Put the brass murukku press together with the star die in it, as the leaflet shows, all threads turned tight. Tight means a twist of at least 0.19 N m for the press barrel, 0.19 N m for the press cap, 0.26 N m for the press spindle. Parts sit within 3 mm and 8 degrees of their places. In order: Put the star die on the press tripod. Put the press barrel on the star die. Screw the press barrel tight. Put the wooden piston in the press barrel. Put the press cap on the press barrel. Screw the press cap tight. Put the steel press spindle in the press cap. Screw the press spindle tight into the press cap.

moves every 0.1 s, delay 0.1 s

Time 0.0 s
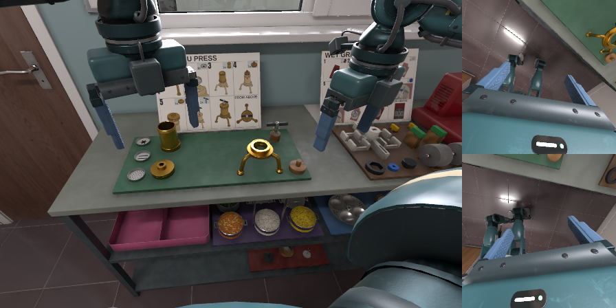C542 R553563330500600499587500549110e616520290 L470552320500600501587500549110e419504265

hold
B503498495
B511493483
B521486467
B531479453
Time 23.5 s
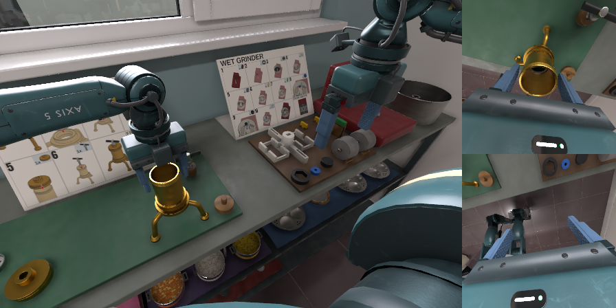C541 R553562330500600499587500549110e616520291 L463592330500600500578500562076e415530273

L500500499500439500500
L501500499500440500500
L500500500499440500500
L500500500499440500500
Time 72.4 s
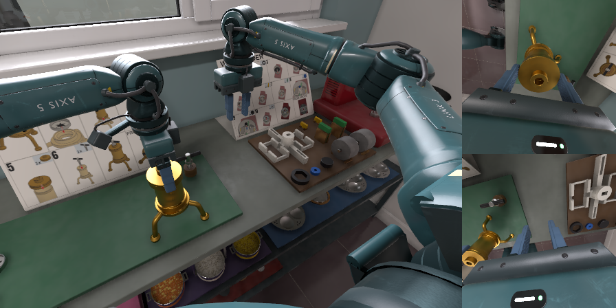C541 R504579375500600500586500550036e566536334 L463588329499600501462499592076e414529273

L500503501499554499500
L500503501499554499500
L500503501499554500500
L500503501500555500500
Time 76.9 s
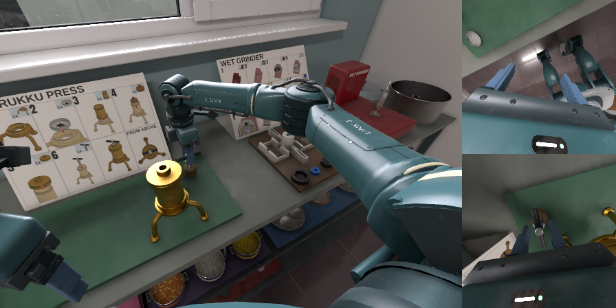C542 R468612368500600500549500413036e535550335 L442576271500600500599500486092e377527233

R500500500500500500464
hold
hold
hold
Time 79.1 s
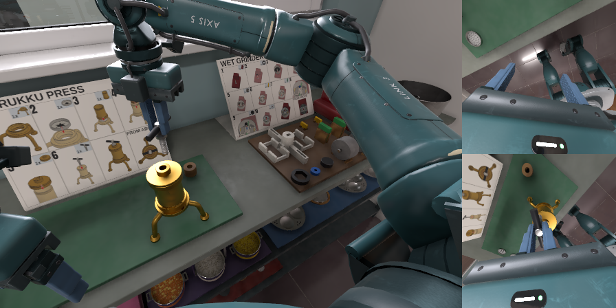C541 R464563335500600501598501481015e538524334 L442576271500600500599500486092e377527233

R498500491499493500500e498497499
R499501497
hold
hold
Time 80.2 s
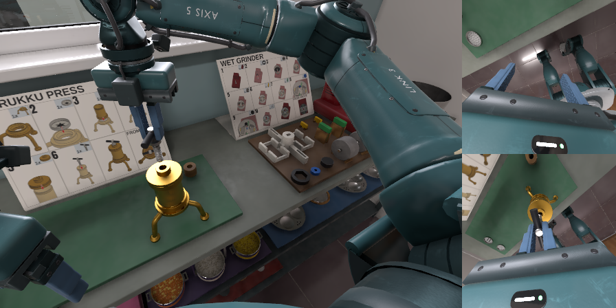C542 R464563329500600500600500494015e538522334 L442576271500600500599500486092e377527233

R500509499
R500510500
R501511501
R500510500
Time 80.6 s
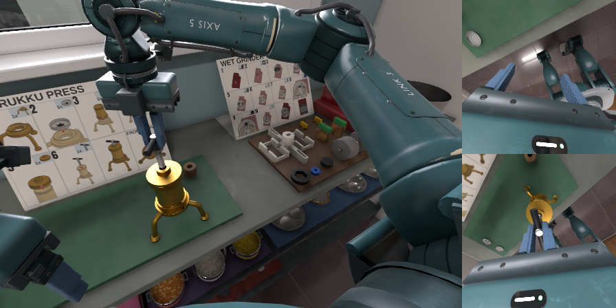C542 R464567328500600500600500494015e538524334 L442576271500600500599500486092e377527233

R500507500
hold
hold
R500504500500524500500
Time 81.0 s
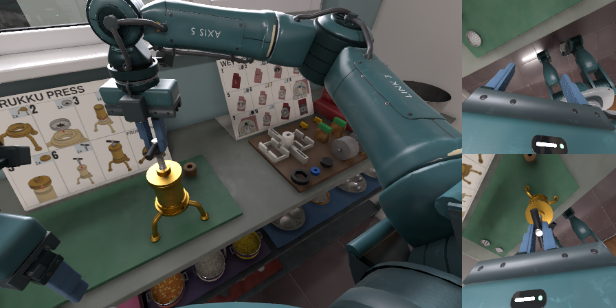C541 R464569329500600500600500494015e538525334 L442576272500600500599500486092e377527233

R500504500500548500500
R500503500500558500500
R500503500500560501500e502491498
R500503500500561501500
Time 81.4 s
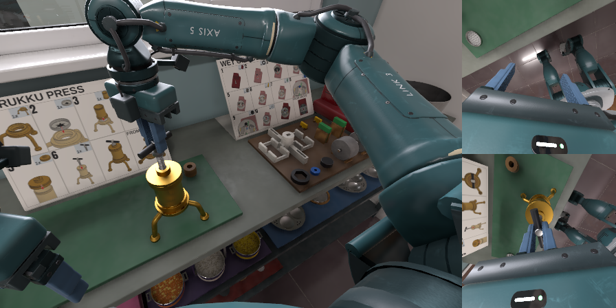C541 R464569329500600500583500444015e538524334 L441576271500600500599500486092e377527233

R500502500500560501500
R500502500500560501500
R500502500500561501500
R500501500500561501500
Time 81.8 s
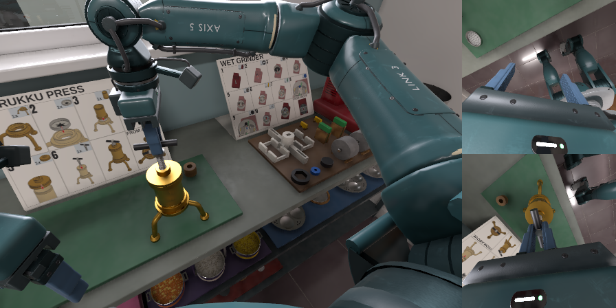C541 R464569328501600500510500401015e539520333 L442576271500600500599500486092e377527233

R500501500500557501500
R500501500500536501500
R500501500501514500511
hold
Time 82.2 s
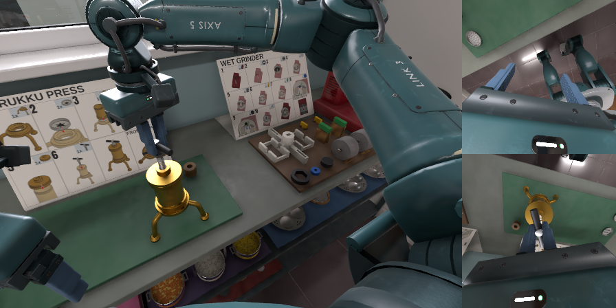C541 R464569328500600500439500421016e539518333 L442576271500600500599500486092e377527233

hold
hold
R500497500
R500486500
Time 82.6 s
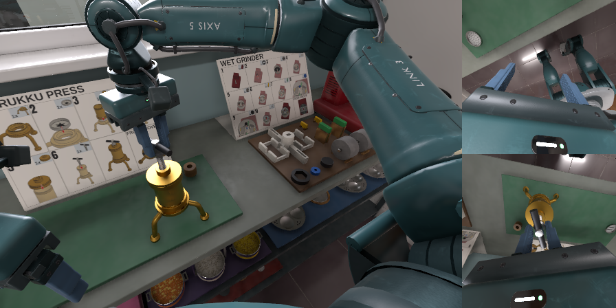C541 R464570328501600500438501421026e539518333 L442576271500600500599500486092e377527233

R500475501e501485495
R505477504e505487496
R511487507500500500474
R515498510
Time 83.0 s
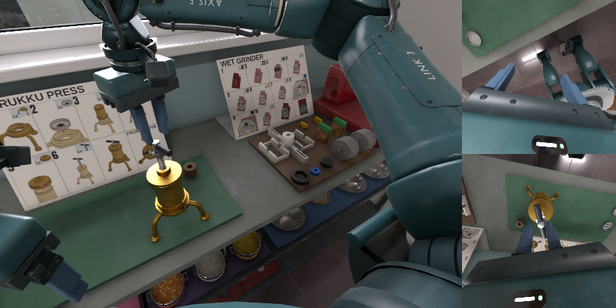C541 R466561329500600501438501421025e540514331 L442576272500600500599500486092e377527233

R516506511
R510517507
R504523503
R500517500
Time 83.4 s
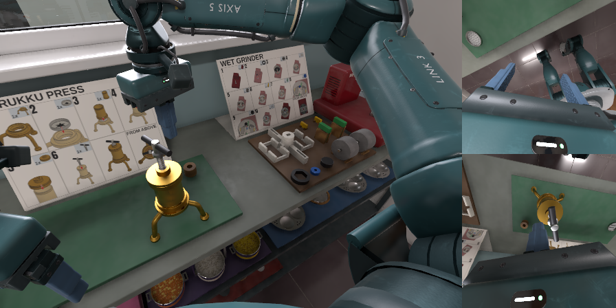C541 R471565333500600500438500421000e546516332 L441576271500600500599500486092e377527233

hold
hold
hold
R502500492
R504500483
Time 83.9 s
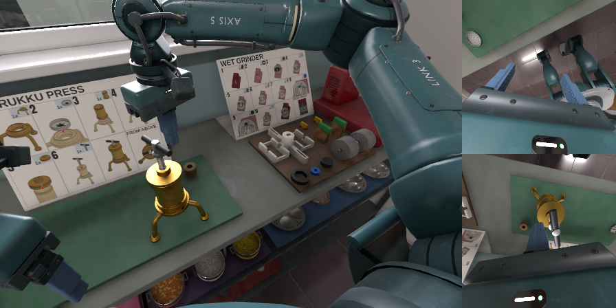C541 R471568333500600500438500421000e546518333 L441576271500600500599500486092e377527233

R499500476
R491501474
R478502477
R468501486
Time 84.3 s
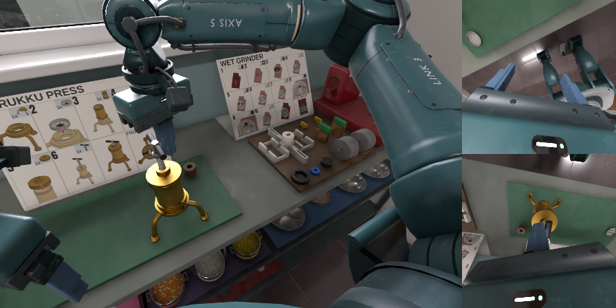C542 R470569324500600501438501421000e545517332 L441576271500600500599500486092e377527233

R465501503
R471501520
R486502532
R502502536
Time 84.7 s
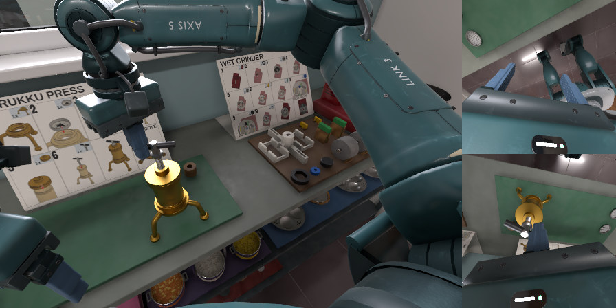C541 R458569325501600500438501421000e532517331 L441576271500600500599500486092e377527233

R520502530500500501500
R532502518
R535502499e536499504
R531501482e531495501
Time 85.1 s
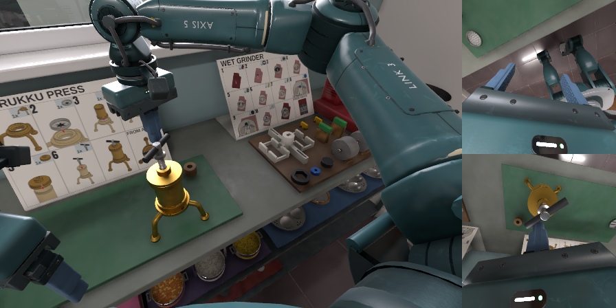C542 R464570336500600500438500421000e539519333 L442576271500600500599500486092e377527233

R517501469
R502502464
R483502469
R470502479
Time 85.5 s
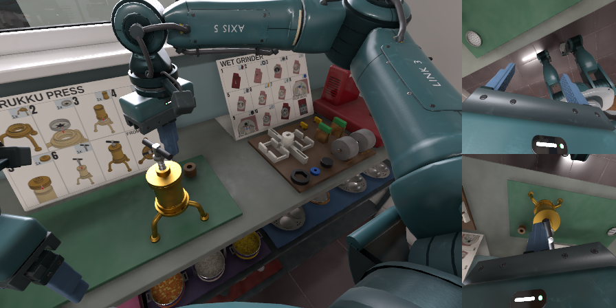C542 R471571326500600501438500421000e546518333 L441576271500600500599500486092e377528233

R464501497
R467501514
R480501528
R495502536
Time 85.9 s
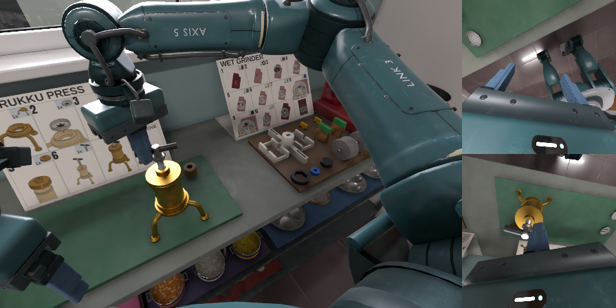C541 R458571323501600500438500421000e533518332 L441576271500600500599500486092e377528233

R514502533
R528502524
R535502506
R535501489
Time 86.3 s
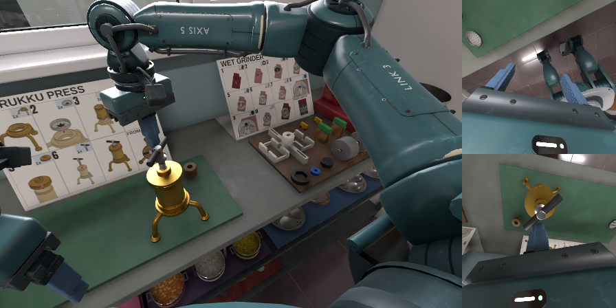C542 R462572335500600500438500421000e537520333 L442576271500600500599500486092e377528233

R523501473
R508501465e505493498
R489502466
R474502474
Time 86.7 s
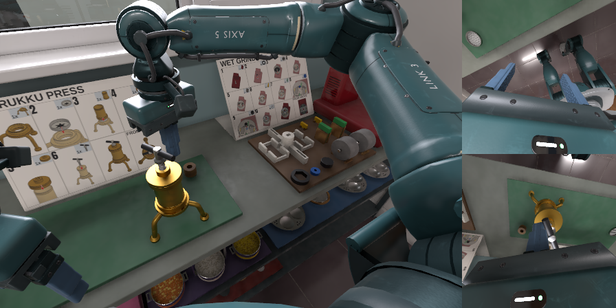C542 R471573327499600500438500421000e547519333 L441576271500600500599500486092e377528233

R465501491
R464501508
R475501525
R489502534
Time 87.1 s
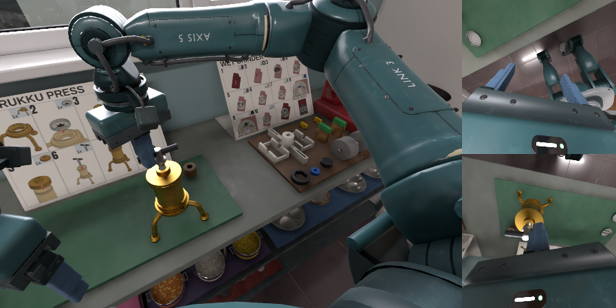C541 R459573322501600500438500421000e534518332 L441576271500600500599500486092e377528233

R508502534
R523501527
R533501513
R536502496
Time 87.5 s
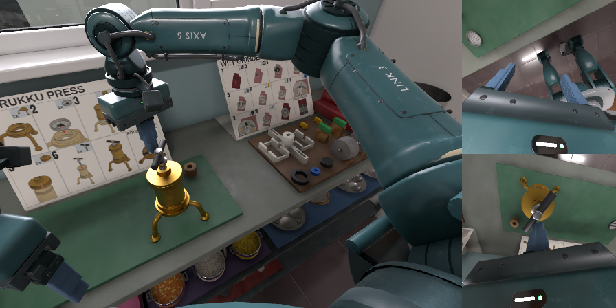C541 R461574335500600499438500421000e536521333 L442576271500600500599500486092e377528233

R528502478
R515501467
R495501465e492492497
R479502470
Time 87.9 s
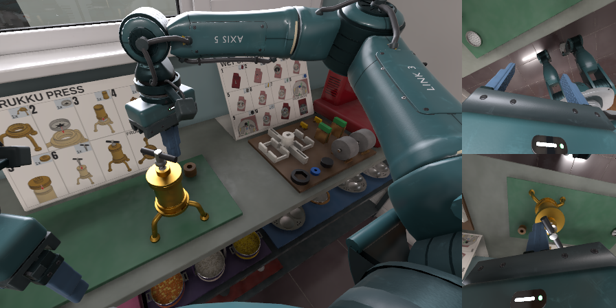C542 R472575326499600500438500421000e545519333 L441576271500600500599500486092e377528233

R467502484
R464501502
R471501519
R483501531
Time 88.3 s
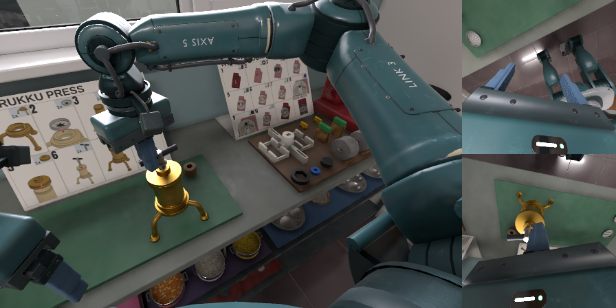C541 R459575322500600500438500421000e532519332 L441576271500600500599500486092e377527233

R502501535
R519502531
R531502518
R537502503
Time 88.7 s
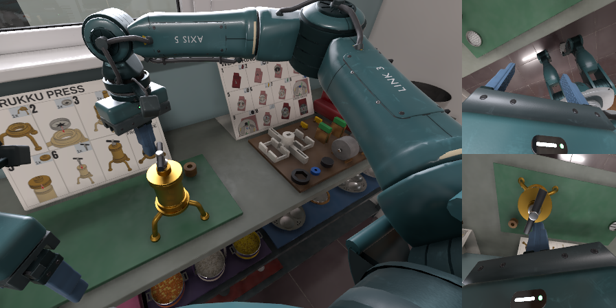C541 R459575334500600499439500421000e535521333 L442576271500600500599500486092e377527233

R532502484
R520502471
R502502464
R485501467
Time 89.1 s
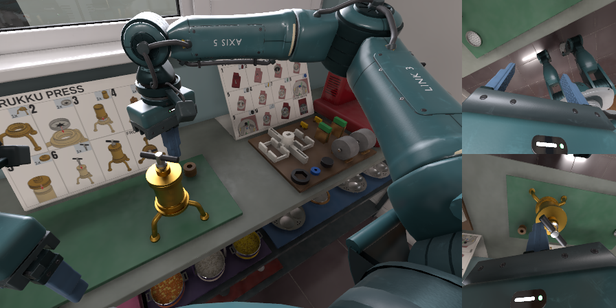C542 R472576328500600500438500421000e546520334 L441576271500600500599500486092e377527233

R471501479
R464501493e464497495
R468501509
R478501520
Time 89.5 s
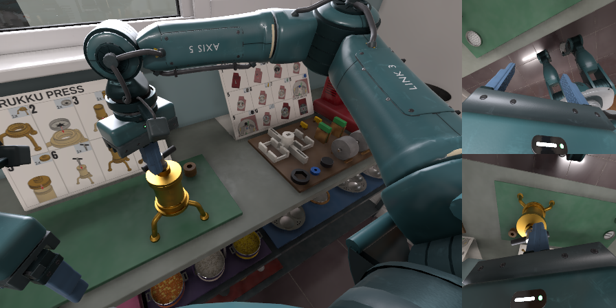C541 R462577321500600500438500421000e536520333 L441576271500600500599500486092e377527233

R490501521
R497501518
hold
R500500505
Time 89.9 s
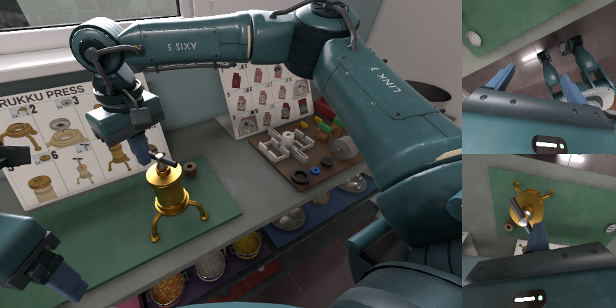C541 R456577328500600500439500421000e531521332 L442576271500600500599500486092e377527233

R500500501
hold
hold
hold
R500489498
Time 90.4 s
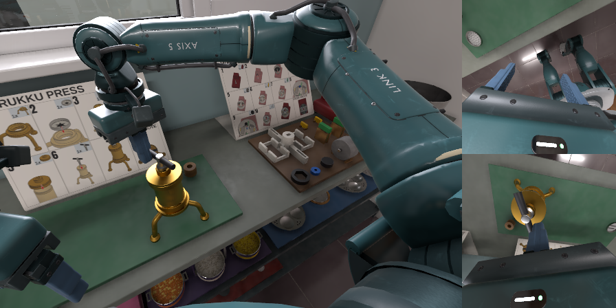C542 R456577329500600500438500421000e531521332 L442576271500600500599500486092e377527233

R502478497
R508479497
R516488498500500500516
R519498499
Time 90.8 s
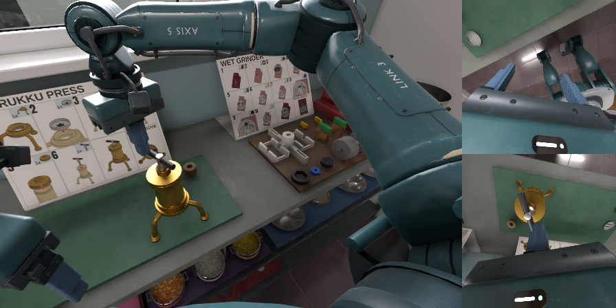C541 R458571328500600500438500421000e533518332 L442576271500600500599500486092e377527233

R517503500500500500525
R510503500
hold
hold
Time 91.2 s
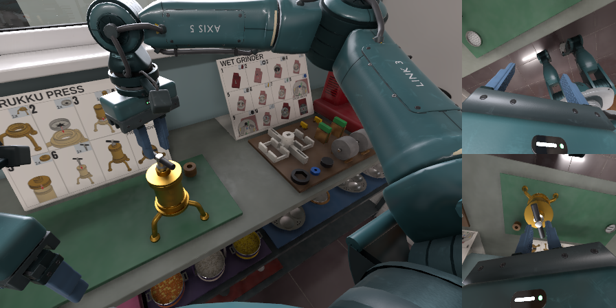C542 R464571328500600500438500421028e539518333 L441576271500600500599500486092e377527233

R499503500
R500515500
R500526500500500500472
R500520500
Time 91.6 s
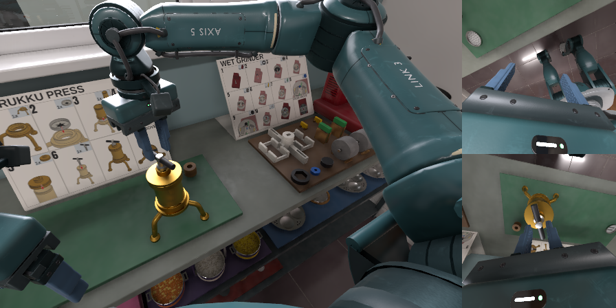C541 R464573328500600500439500421028e539519333 L441576271500600500599500486092e377527233

hold
hold
R500501500500503500500
R500502500500520500500
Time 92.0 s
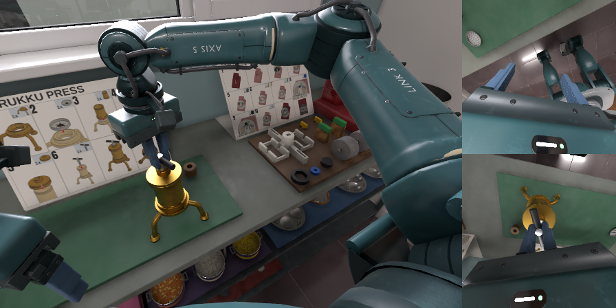C541 R464578328500600500439500421015e539521334 L442576271500600500599500486092e377527233

R500503500500540500500e498493498
R500504500500550500500
R500505500500550500500
R500505500500545501500
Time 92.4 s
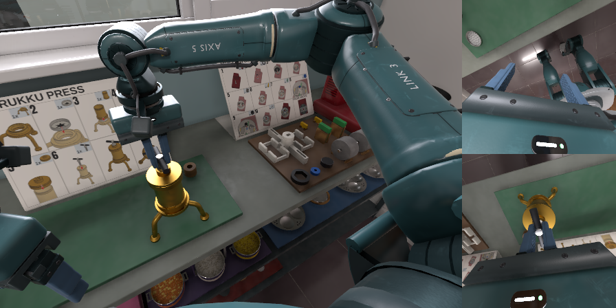C541 R464579328500600500409500458015e539519333 L441576272500600500599500486092e377527233

R500505500500539501500
R500505500499532500500
R500505500499525500500
R500505500499515500500
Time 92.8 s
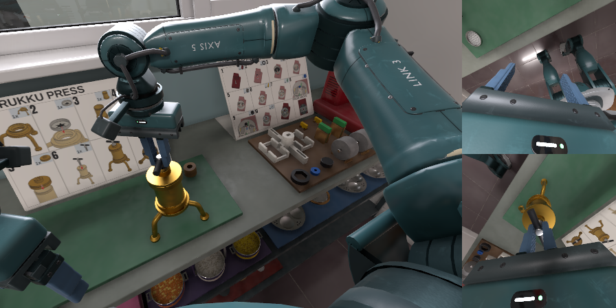C541 R464579328500600501401500512015e539518333 L441576271500600500599500486092e377528233

hold
hold
R500504500500503500525
hold
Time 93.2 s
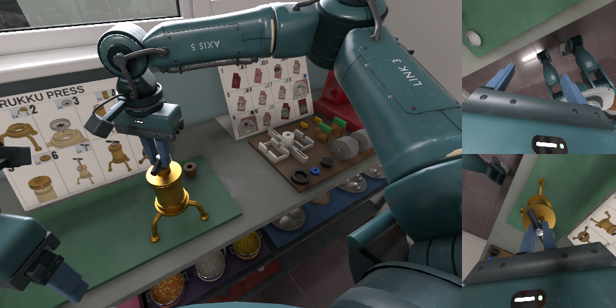C541 R464579328500600500403500522015e539517332 L441576271500600500599500486092e377528233

hold
hold
R500500500
hold
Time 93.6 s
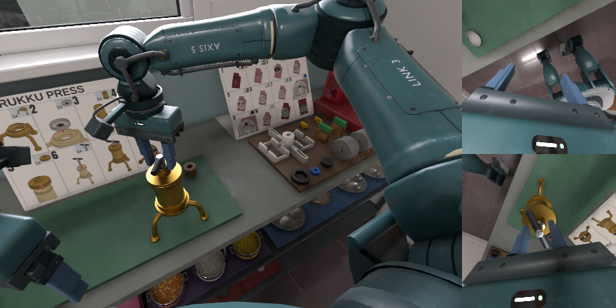C541 R464580328500600500403500525040e539518332 L441576271500600500599500486092e377527233

R500498501
R500487500
R500474500
R501467499
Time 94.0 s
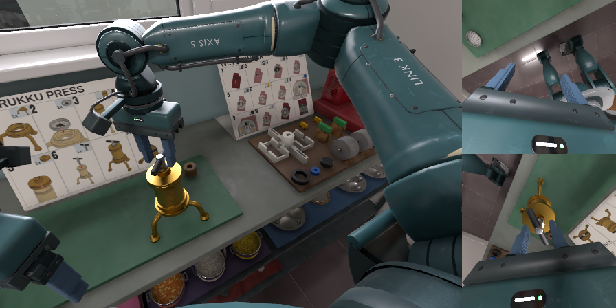C542 R464576328500600500403500525040e539517332 L442576271500600500599500486092e377527233

R505467498
R520474491
R537483485e537489497
R550488480e548492496
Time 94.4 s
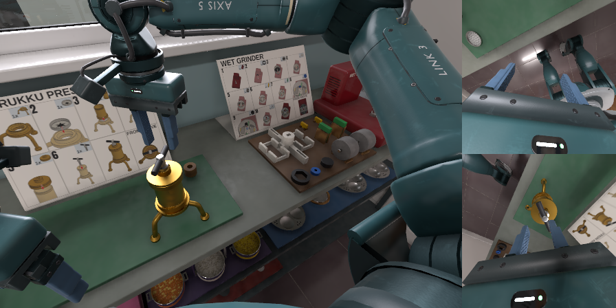C542 R470564326500600501403500525040e543511330 L442576271501600500599499486092e377527233

R554490478499500500540e551496494
R553492478
R548495480
R538498484
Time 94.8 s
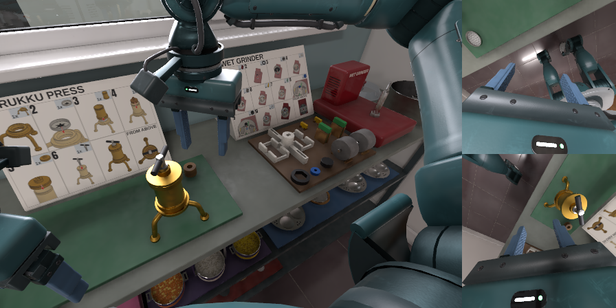C541 R491560317499600500403499525059e564509328 L441576271501600500599499486092e377528233

R528501488
R515502494
hold
hold
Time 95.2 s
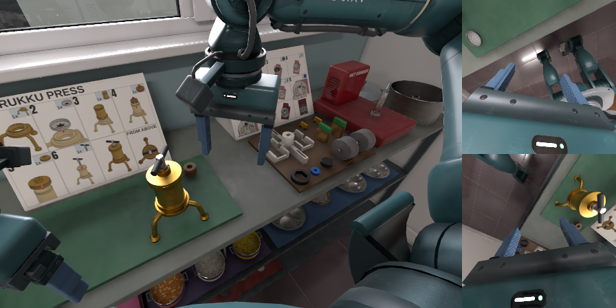C541 R501560313500600500403500525080e575512325 L441576271500600500599500486092e377528233

hold
hold
hold
hold
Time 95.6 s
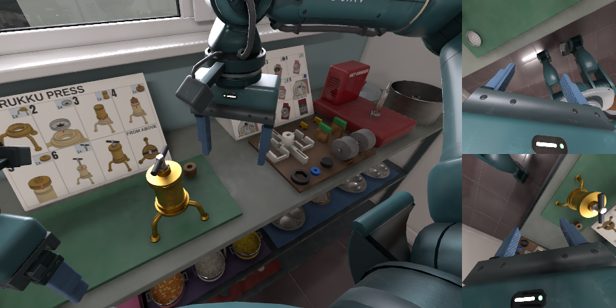C541 R501560313500600500403500525080e575512325 L441576271500600500599500486092e377528233

hold
hold
hold
hold
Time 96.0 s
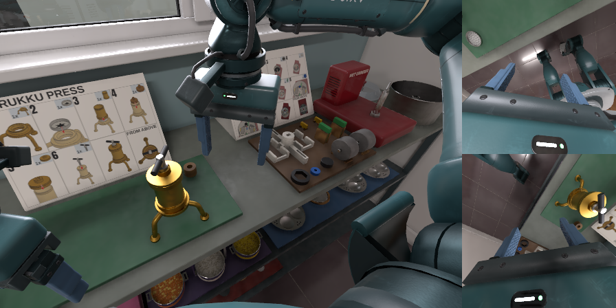C541 R501560313500600500403500525080e575512325 L442576271500600500599500486092e377528233

done
